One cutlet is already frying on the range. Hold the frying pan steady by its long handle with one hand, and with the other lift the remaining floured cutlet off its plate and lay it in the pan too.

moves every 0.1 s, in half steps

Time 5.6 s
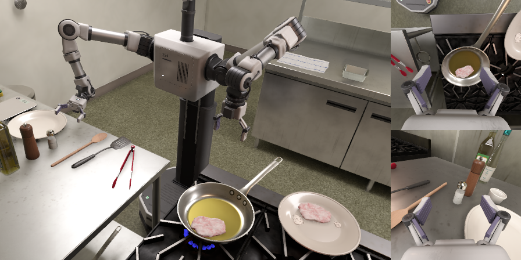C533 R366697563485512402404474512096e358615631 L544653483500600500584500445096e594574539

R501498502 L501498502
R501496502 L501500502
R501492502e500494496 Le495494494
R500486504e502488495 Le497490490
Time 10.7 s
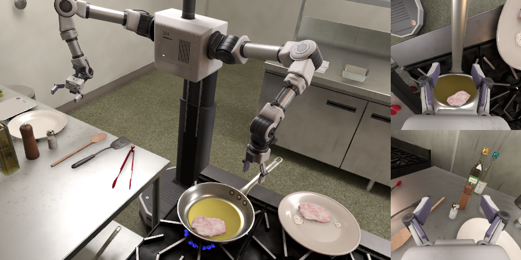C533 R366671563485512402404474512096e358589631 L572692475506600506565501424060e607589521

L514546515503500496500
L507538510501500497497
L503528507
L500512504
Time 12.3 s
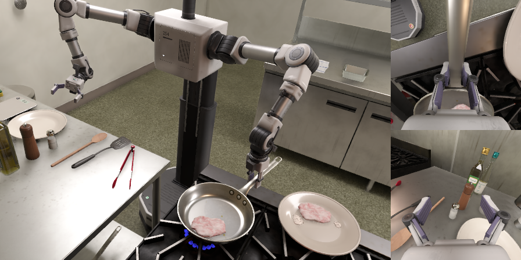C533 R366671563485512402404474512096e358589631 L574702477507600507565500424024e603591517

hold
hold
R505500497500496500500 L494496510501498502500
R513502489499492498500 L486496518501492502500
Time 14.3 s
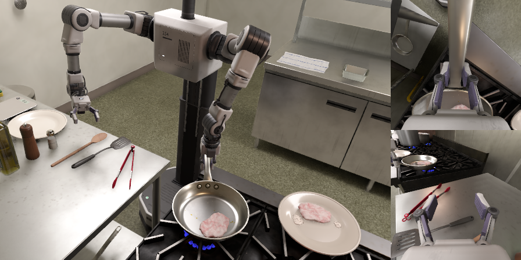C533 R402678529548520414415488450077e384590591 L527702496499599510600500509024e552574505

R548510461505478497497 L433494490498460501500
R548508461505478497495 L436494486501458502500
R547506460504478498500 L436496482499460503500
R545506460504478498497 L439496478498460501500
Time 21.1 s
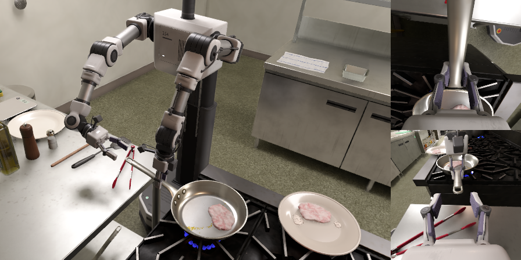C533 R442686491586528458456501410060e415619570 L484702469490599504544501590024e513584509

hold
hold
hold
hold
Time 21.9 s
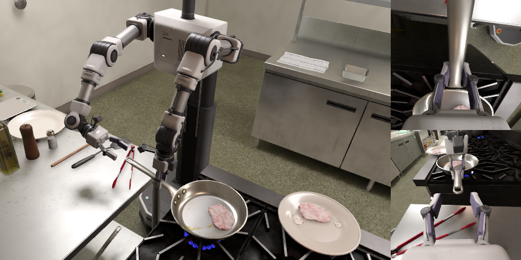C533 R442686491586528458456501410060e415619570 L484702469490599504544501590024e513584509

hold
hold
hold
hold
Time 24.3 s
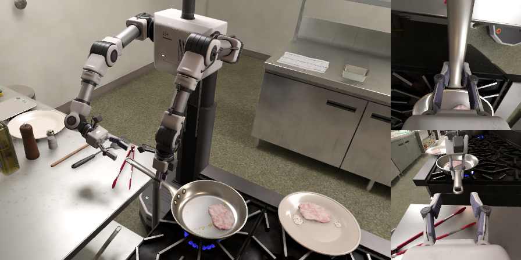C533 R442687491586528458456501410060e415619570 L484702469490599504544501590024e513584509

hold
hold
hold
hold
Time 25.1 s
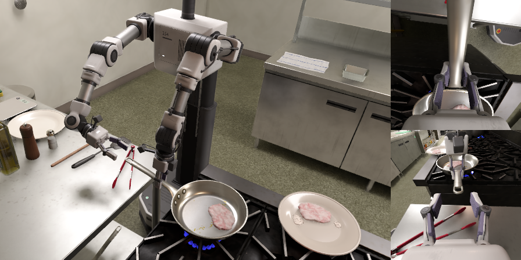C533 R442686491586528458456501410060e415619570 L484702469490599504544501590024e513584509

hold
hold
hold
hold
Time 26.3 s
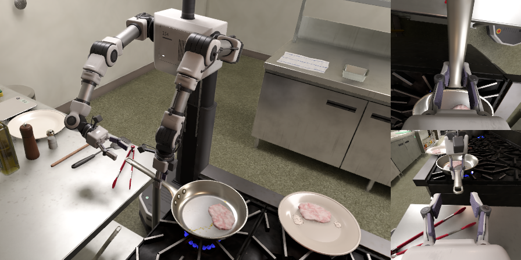C533 R442686491586528458456501410060e415619570 L484702469490599504544501590024e513584509

hold
hold
hold
hold
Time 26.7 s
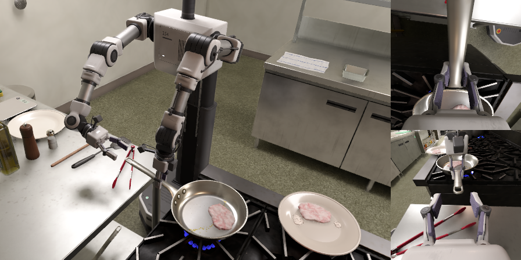C533 R442686491586528458456501410060e415619570 L484702469490599504544501590024e513584509

hold
hold
hold
L500494504500498500534
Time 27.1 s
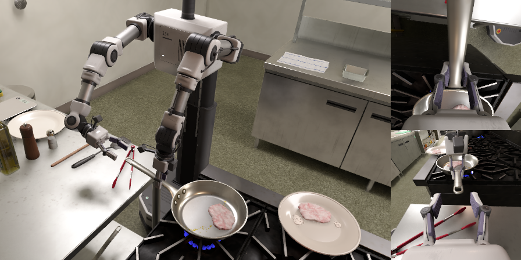C533 R442686491586528458456501410060e415619570 L484702469490599504544501590024e513584509

hold
hold
hold
hold
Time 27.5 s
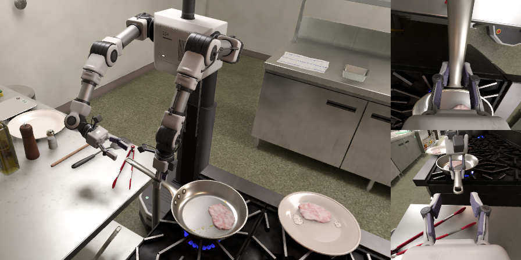C533 R442686491586528458456501410060e415619570 L484702469490599504543501590037e513584509

hold
L501500502
hold
R509500500 L501488502
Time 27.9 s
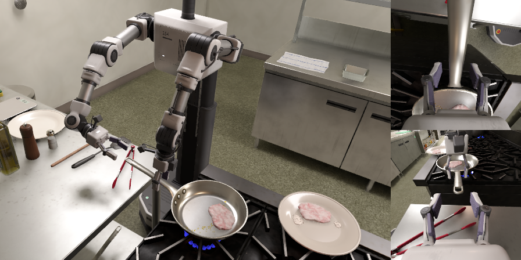C533 R442686491586528458456501410060e415619570 L484702469490599504543500590058e513584509

R522506491 L502470504
R533510486501500502500 L508448503500502500507
R537510484 L513428500501506497500
R541510485498502501500 L532426498503516496508
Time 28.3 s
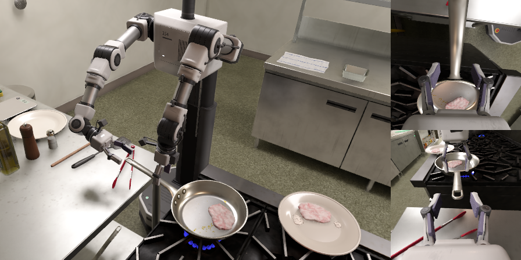C533 R448689487586529459457501410060e419624570 L486692468491600504545500589065e516576510

R541510485 L556442497506532495500
R535510485 L573466496508542494500
R528508489501502502500 L581488497507548492500
R515504495 L581500497508550489504
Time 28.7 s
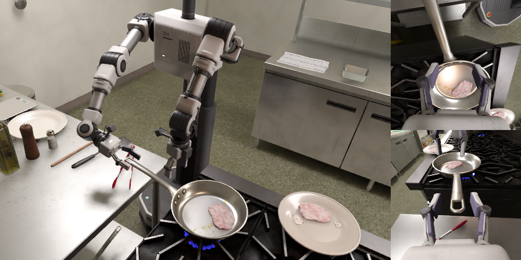C533 R456692483586529458456500410060e423630570 L500684467497599510568495573069e527571509

R505500502 L581502497508550489500
R501496506497502499460 L579502498509550491500
R499496507499502498460 L580502499509550491500
R501496506500500500460 L581504499508550489504
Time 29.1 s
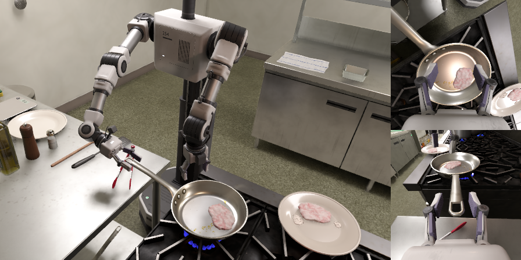C533 R457692482585529457455500411044e424630570 L517685465507598516589486543073e537573506

R502496508500500500460 L581504497508550489500
R501494506500500500490 L578504496510550489500
R501494506500500500490 L578502496510550489500
R501496506500500500490 L579502498510550489503
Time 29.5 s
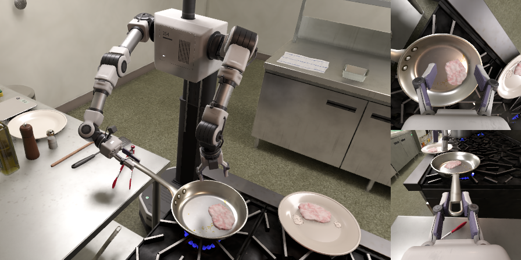C533 R457692482585529457455500411026e424630569 L534686463520596518597479506077e545575504

L577502499510548489500
L577502499512548488500
L576502497513548489500
L578502496513550489504
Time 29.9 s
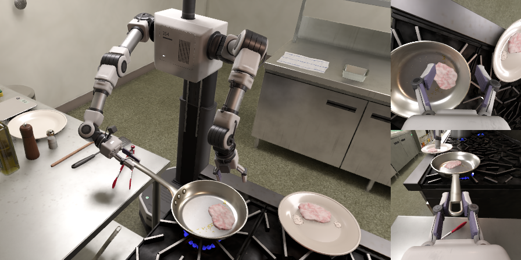C533 R457692482585530457455500411026e424630569 L551687462533593517591473470080e554578503

L578502496513550489500
L578502496513548489500
L576502497514548489500
L576502497514548489503
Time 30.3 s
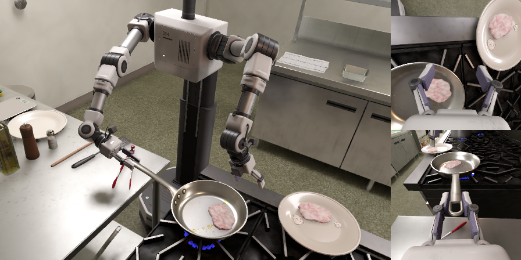C533 R457692482585530457455500411026e424630569 L567688460544589512573473437084e563580504

L578502496514548489500
L581502497514548489500
L581502497515550490500
L581502497515548490504
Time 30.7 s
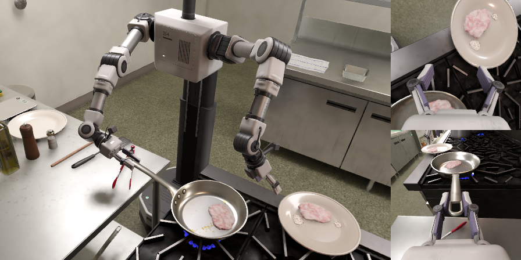C533 R457692482585530457455500411026e424630570 L584689458552585504543478413087e575583505

L581500497515548490500
L578500496515548490500
L581502497514548489500
L584502495514548489504
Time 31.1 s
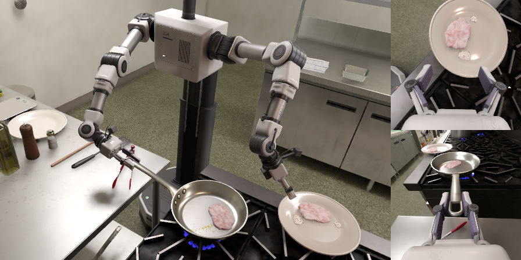C533 R457692482585530457455500411026e424630570 L601689456557582494509487401091e589587510

L584504495514548489500
L584516495514544489500
L585538497513538489500
L572554498509526491500
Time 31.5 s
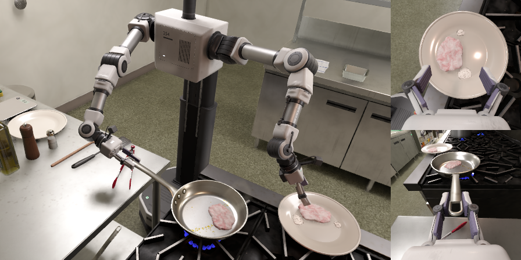C533 R457692482585530457455500411026e424630570 L619694454559579485477498403095e603595516

L550558498504514494500
L529548501
L515532504
L511518504
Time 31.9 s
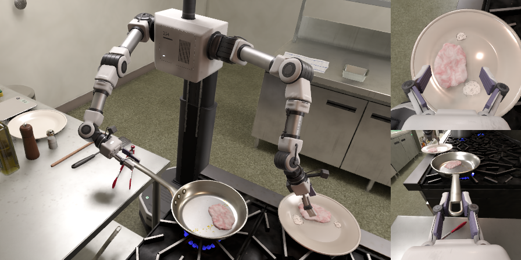C533 R457692482585529457455500411026e424631570 L626705453560578483471501404095e598601512

L509512505
L505506506498500501500
hold
hold
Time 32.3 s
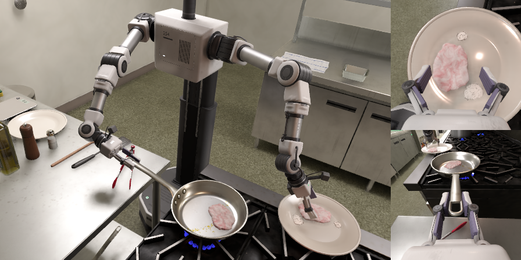C533 R457692482585530457455500411026e424630570 L628708453560578482471500404095e597602511

hold
hold
hold
hold
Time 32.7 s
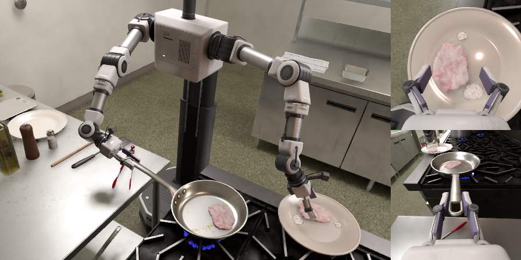C533 R457692482585530457455500411026e424630570 L628708453560578482471500404095e597602511

hold
hold
hold
hold
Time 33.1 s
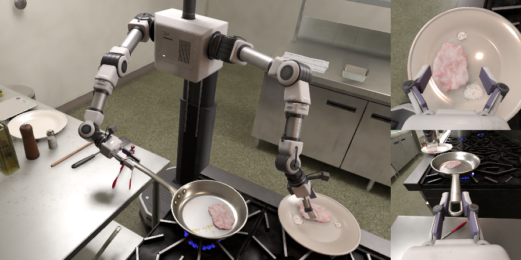C533 R457692482585530457455500411026e424630570 L628708453560578482471500404095e597602511

hold
hold
hold
hold
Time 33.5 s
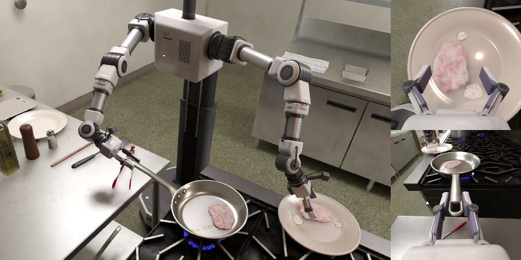C533 R457692482585530457455500411026e424630570 L628708453560578482471500404095e597602511

hold
hold
hold
hold
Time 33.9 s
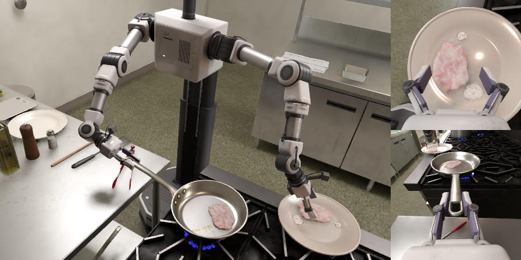C533 R457692482585530457455500411026e424630570 L628708453560578482471500404095e597602511

hold
hold
hold
hold
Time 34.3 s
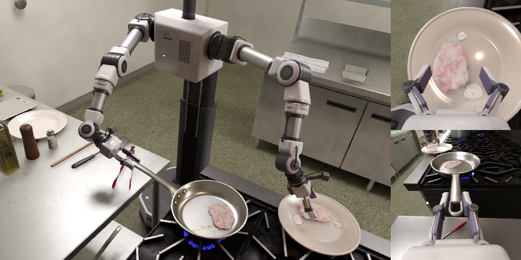C533 R457692482585530457455500411026e424630570 L628708453560578482471500404095e597602511

hold
hold
hold
hold
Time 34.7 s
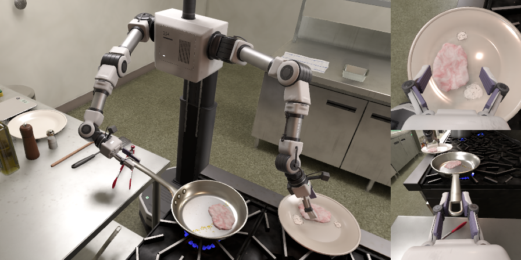C533 R457692482585530457455500411026e424630570 L628708453560578482471500404095e597602511

hold
hold
hold
hold
